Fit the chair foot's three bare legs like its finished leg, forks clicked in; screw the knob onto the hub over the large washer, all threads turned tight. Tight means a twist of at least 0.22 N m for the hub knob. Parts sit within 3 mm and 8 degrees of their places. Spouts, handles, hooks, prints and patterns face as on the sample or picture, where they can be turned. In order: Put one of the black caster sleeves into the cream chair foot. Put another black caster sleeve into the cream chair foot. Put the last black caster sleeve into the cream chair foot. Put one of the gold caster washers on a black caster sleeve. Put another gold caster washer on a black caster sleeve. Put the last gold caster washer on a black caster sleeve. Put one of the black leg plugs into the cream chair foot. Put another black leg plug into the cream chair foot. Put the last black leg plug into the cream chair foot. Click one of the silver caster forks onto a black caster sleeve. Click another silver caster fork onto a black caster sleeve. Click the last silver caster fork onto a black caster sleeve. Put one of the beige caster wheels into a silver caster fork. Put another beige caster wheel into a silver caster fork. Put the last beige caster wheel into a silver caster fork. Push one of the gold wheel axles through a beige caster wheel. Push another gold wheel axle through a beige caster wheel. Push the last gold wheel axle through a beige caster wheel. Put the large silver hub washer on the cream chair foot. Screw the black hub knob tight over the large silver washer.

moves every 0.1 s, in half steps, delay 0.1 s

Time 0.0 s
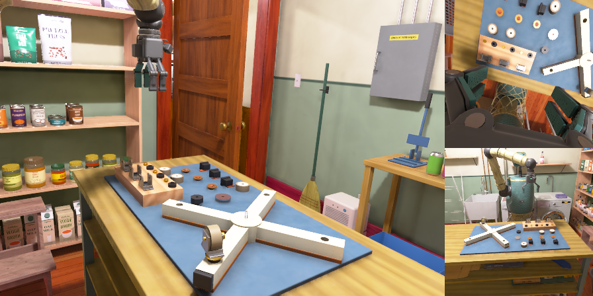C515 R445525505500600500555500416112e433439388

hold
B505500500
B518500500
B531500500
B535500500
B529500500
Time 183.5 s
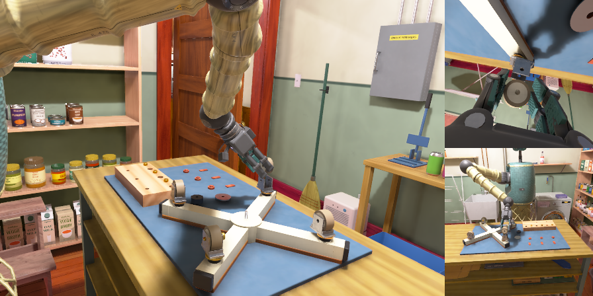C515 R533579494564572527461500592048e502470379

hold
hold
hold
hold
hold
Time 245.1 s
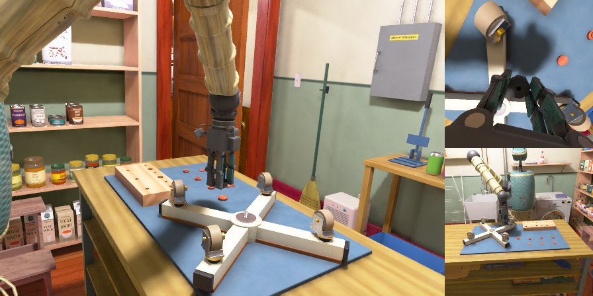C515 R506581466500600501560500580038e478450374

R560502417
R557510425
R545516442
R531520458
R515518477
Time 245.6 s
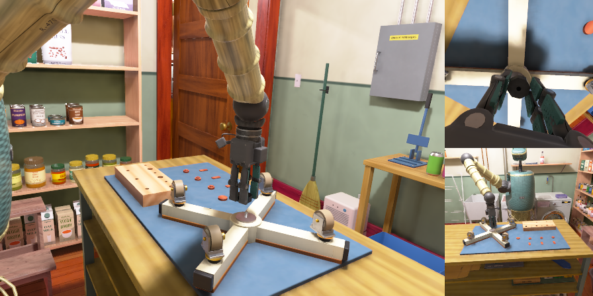C515 R520584448500600500560500580038e481456358

R505514493
R500506500
hold
hold
hold
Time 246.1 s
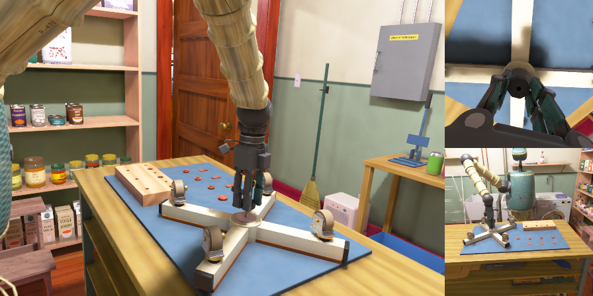C515 R521586446500600500560500580038e481456358

hold
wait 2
R498502501
hold
R499502503
R499502503
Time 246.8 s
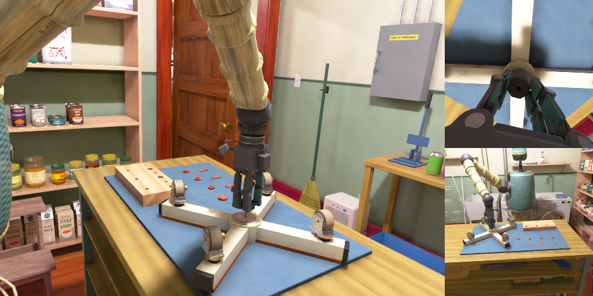C515 R521587446500600500560500580038e481456358

R498504501
R498506501
R498506501
R500506500
R500506500
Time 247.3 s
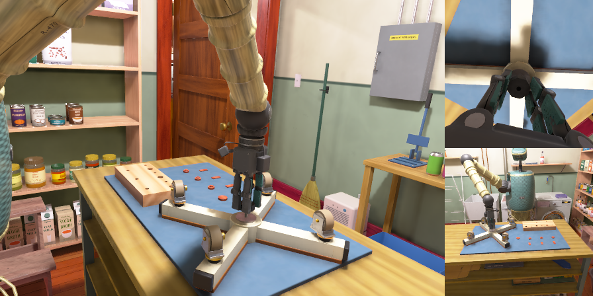C515 R521588447500600500560500580038e482457359

R498506501
R498504501
hold
hold
R500502500e504508494
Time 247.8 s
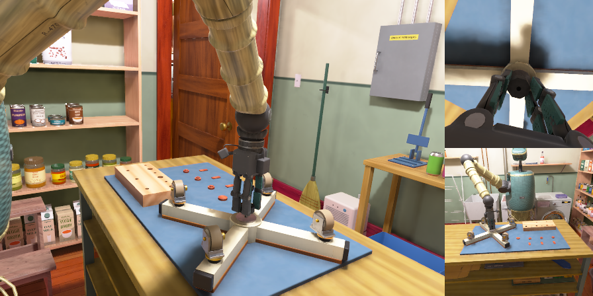C515 R520589447500600500560500580038e482457360

R500506500
R500510500
R498508501
hold
hold
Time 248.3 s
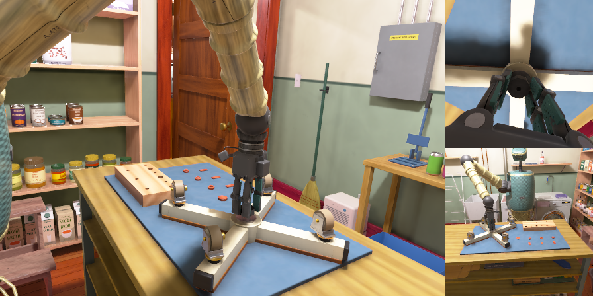C515 R520591446500600500560500580038e483459359

R500500500
hold
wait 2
R498500501500514500500
R499502503500534500500
R499502503500566500500
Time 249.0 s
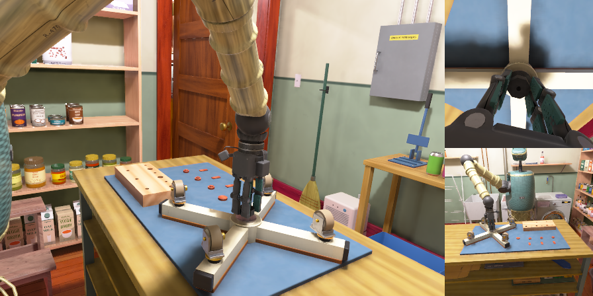C515 R521591446500600500569500572038e482457361

R499502503500592500500
R498502501500604500500e474460557
R498502501500608500500
R498502501500608500500
R496502502500606500500
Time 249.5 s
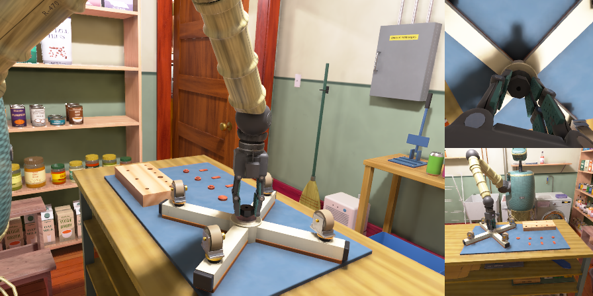C515 R521591446500600500599500485038e475446377

R496502502500606500500e468468571
R496502502500608500500
R496502502500606500500
R495502503498606501500
R495502503498606501500
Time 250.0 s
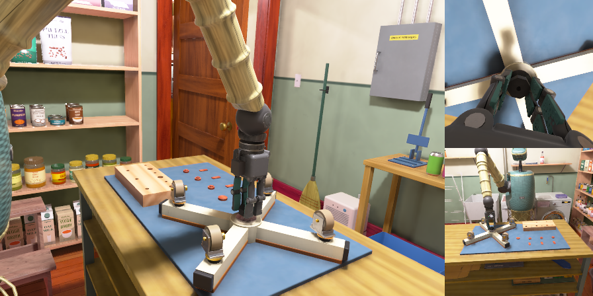C515 R521591446500600500540500408038e465438398

R495502504500606500500e467490574
R495502504498606501500
R495502504498608501500
R494502505498606501500
R494502505498606501500
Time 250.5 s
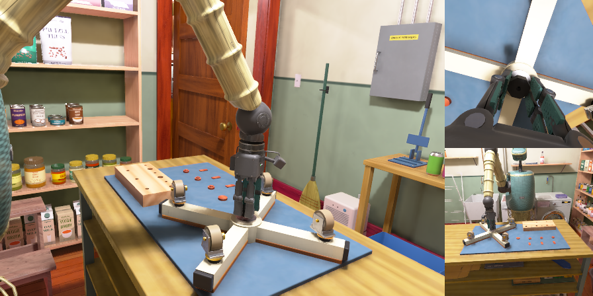C515 R521591446501600500443500418038e456436418

R494502505499608503500e468508571
R494502505499606503500
R494502505499606503500
R495502507499606503500
R495502507499606503500
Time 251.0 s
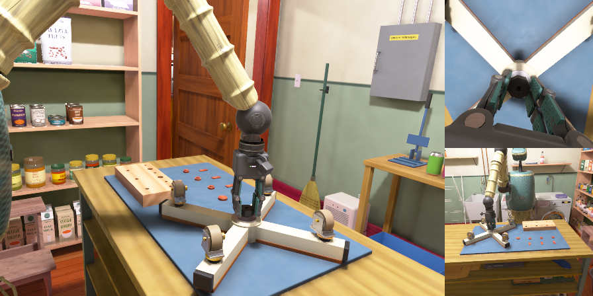C515 R521591446501600500400501505038e446439438

R495504507499606503500
R495504507499608503500
R495504507501606502500e471534568
R496504506501598502500e484522539
R496504506501592502500e497508512
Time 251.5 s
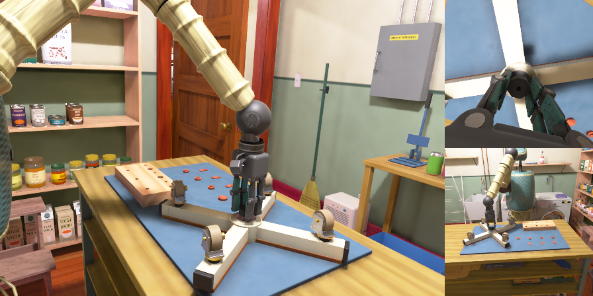C515 R521591446501600499449501586038e438447455

R496502506501566502500e505500496
R496502506501528502500
R496502506501506502500
hold
R496502506501500502512
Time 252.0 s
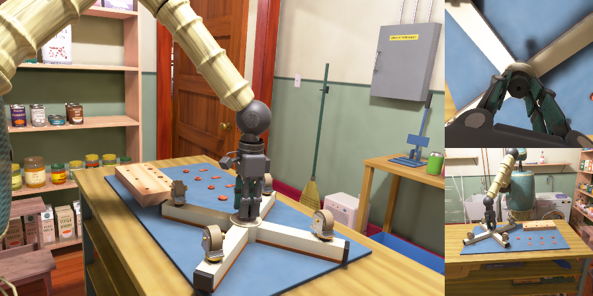C515 R521591446501600499477501597038e438447456

R495504504501498502500
R497504504501496502500
R501500497501492502500
R501498497501484502500
R500500500500456500500
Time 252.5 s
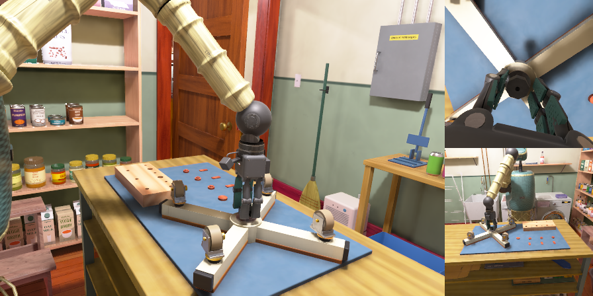C515 R521591446500600500471500596050e439446454

R498500501500418500500
R500500500502398499500e536468424
R500498500502392499500
R499498498500392500500
R498498501500392500500
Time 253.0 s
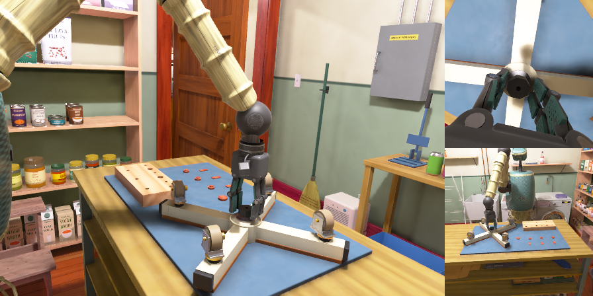C515 R521591446500600499406500535050e447439437

R499500503500392500500e540484418
R500500500501394502500
R501500497501394502500
R500500500502392499500
R499498503502392499500
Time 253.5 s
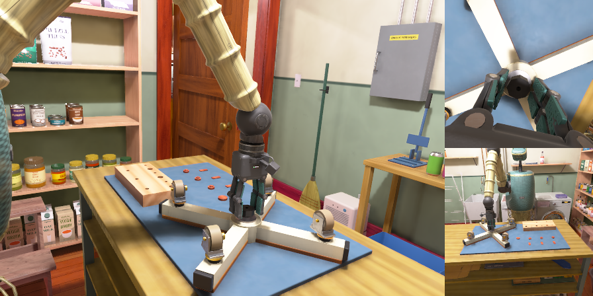C515 R521592446500600499422500438050e457436416

R498498501500394500500
R499500498500394500500e536510424
R500500500500394500500
R500500500500392500500
R500500500500392500500
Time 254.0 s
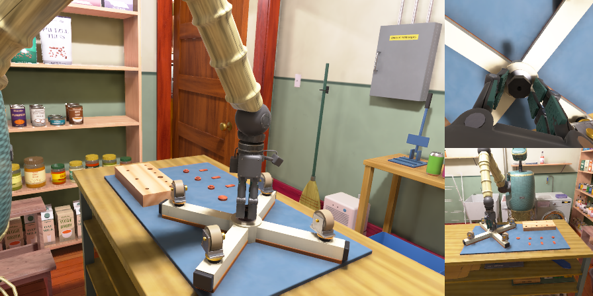C515 R521591446501600500513500401050e466439396

R500500500500392500500e538528419
R500500500500394500500
R499500498501394502500
R498500501501392502500
R498500501500392500500e534544428
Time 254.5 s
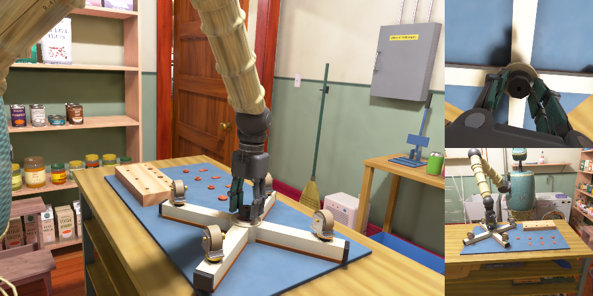C515 R521591446500600500592500460050e476448375

R500500500500394500500
R500500500500392500500
R501500502500392500500e527546442
R498500501500392500500
R498500501500392500500
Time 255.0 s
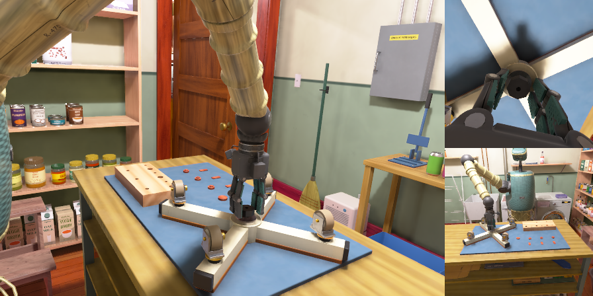C515 R521591447500600500581500558050e484460358

R498500501500394500500e520546455
R498500501500392500500
R500500500501392502500
R500500500501392502500e515540468
R500498500500420500500
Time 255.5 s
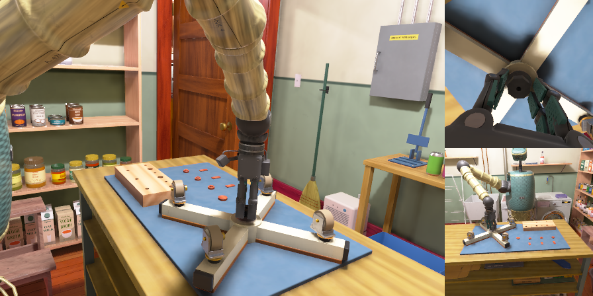C515 R521591447500600500492500600050e489472348

R498500501500464500500
hold
R498498501
hold
hold
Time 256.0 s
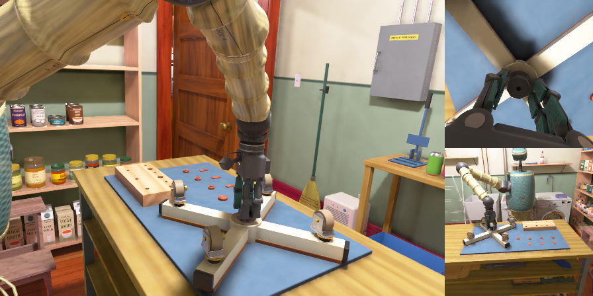C515 R520591447500600500476500597050e489473347

R500500500500502500480
R499500503500504500500
R499500503500512500500
R498498501500526500500e497494504
R498500501500558500500
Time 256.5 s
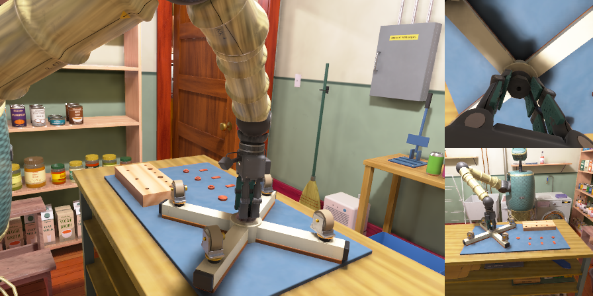C515 R521591447500600500487500599038e489473347

R498500501499590498500e489470523
R498500501499606498500
R498500501500608500500
R498500501500608500500e482456540
R498500501500608500500
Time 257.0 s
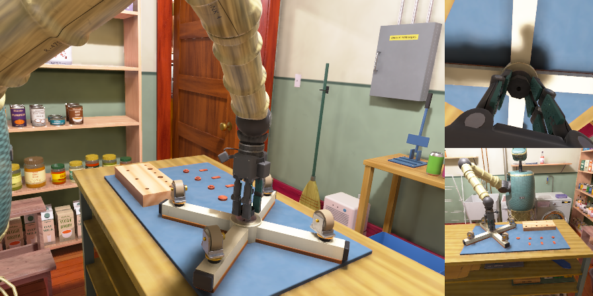C515 R521591446500600500573500568038e485462356

R499500503500608500500e477456549
R499500503500608500500
R499500503500608500500e474456557
R498500501498608501500
R498500501498608501500
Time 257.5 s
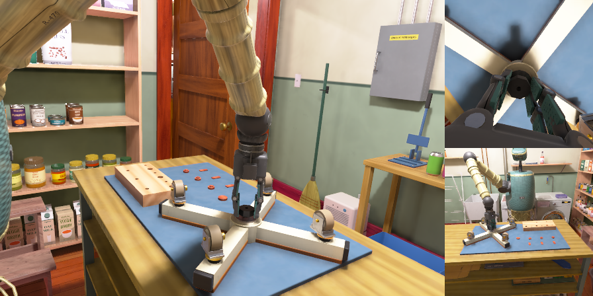C515 R521592446500600500596500472038e478450371

R499500503498608501500e466460572
R499500503498608501500
R499500503498608501500e467468574
R498500501498608501500
R498500501498608501500
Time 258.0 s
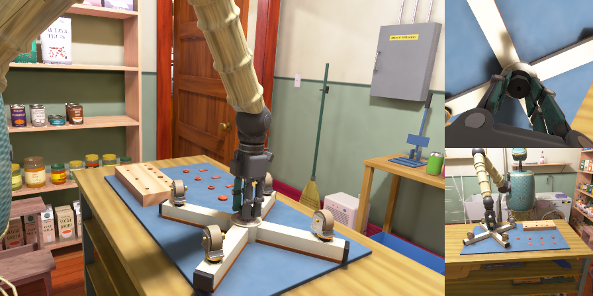C515 R521592446500600500525500403038e469440391

R498500501498608501500
R496500502498606501500e466486572
R496500502498608501500
R498500501498608501500
R496500502498608501500
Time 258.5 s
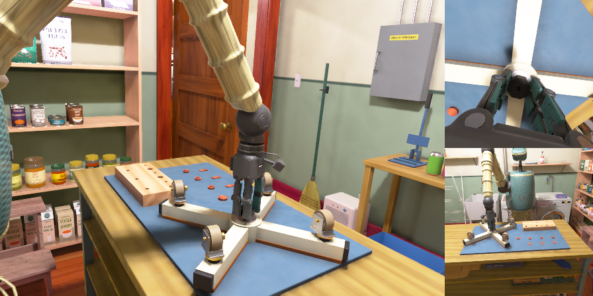C515 R521592446501600500430500429038e459437412

R496500502498608501500
R496500502499608503500e468506571
R496500502499606503500
R496500502499606503500
R496500502499608503500e469516573
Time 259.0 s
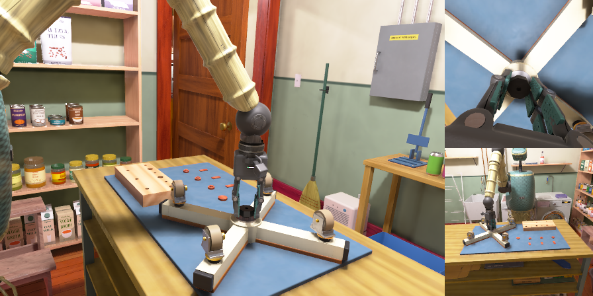C515 R521592446501600500403501523038e449438432

R496500502499608503500
R496500502499608503500
R496500502499606503500
R496500502499600503500e470532566
R496500502499562503500
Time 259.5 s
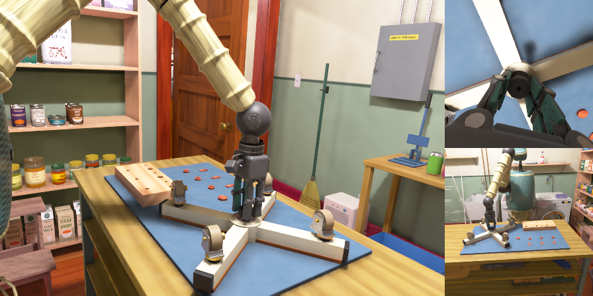C515 R521592446501600500468500595038e440445452

R496500502501520502500
hold
hold
R498500501501498502512
R498500501501494502500
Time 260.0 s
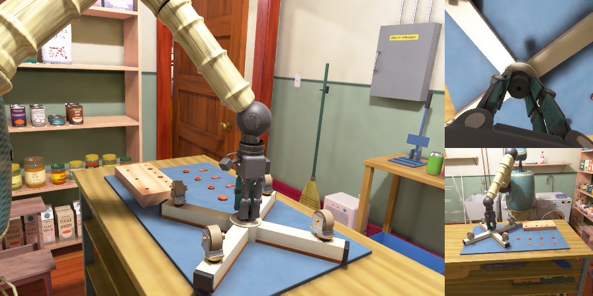C515 R521592446501600500477500597038e439446454

R498500501501486502500
R500500500500474500500
R499500498500442500500
R499498498500408500500
R500498500500394500500
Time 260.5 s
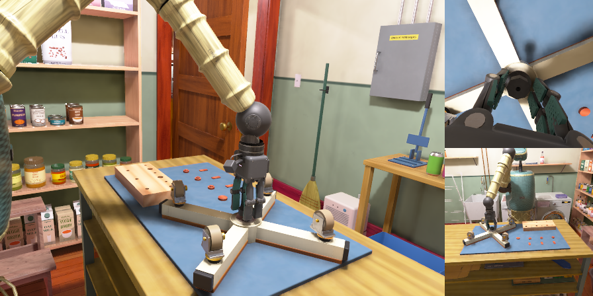C515 R521592446500600500438500578050e443442446

R500500500501392502500e537476422
R498500501501392502500
R500498500502392499500
R500498500502392499500
R498500501500394500500e536492424
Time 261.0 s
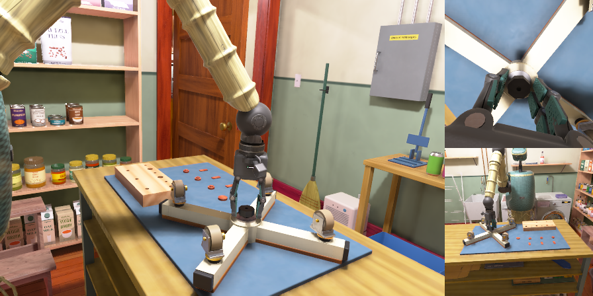C515 R521592446500600500401500486050e453437425

R499500503500394500500
R500498500500392500500
R500498500500392500500
R498500501500394500500
R498500501501394502500e539512421
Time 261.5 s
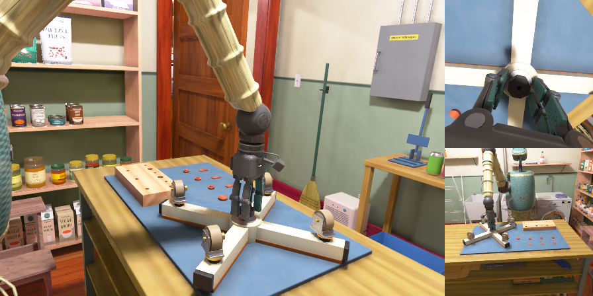C515 R521592446501600499461500408050e462437406

R500500500501392502500
R501500497500392500500
R500500500500392500500e537524422
R499500503500394500500
R500500500502394499500
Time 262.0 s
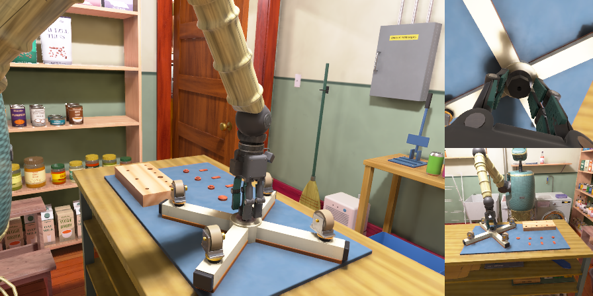C515 R521592447500600499559499419050e472443384

R499500498500392500500e535538421
R498498501500392500500
R498500501501394502500
R498502501501394502500
R500500500500394500500e528548439
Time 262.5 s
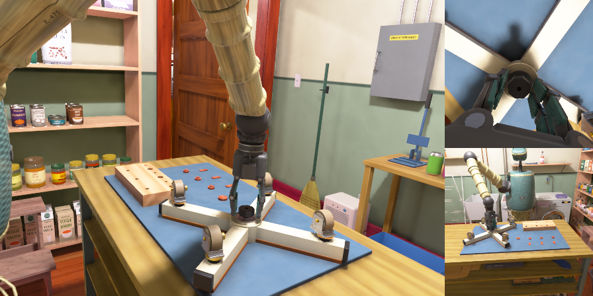C515 R520592447500600500600500508050e481454365

R500498500500392500500
R498500501500392500500
R499500503500392500500e521546456
R498500501500392500500
R500500500500392500500
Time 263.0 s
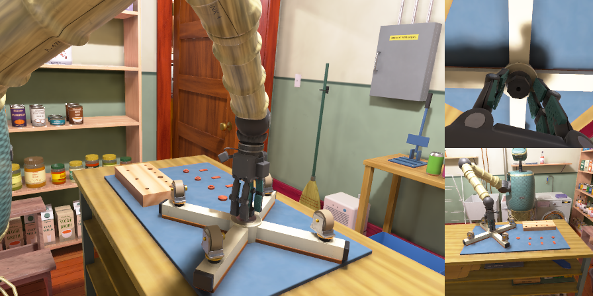C515 R521592447500600500544500590050e487467352

R500500500501392502500e515542468
R498500501501400502500
R500500500500438500500
hold
R499498503500498500500
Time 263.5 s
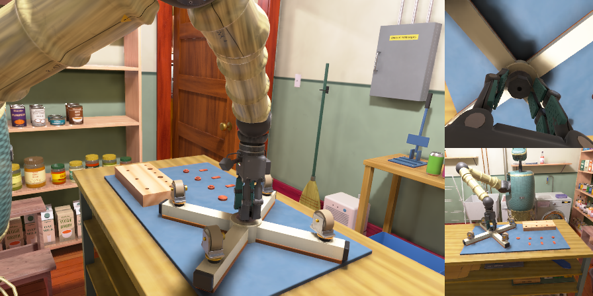C515 R521592446500600500477500597050e489474347

R498498501500500500500
hold
R498500501500500500480
R498500501500502500500
R498500501500504500500
